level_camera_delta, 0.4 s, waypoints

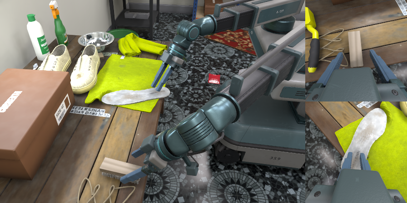R 16 546 749, -48 80 -35, -58 0 81, 20. L -57 537 375, -62 76 18, 28 0 96, 73. Camera 584, 0 64 77, 100 0 0

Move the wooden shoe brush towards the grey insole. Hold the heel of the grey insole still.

R498508499504500495500 L489522502495500483495
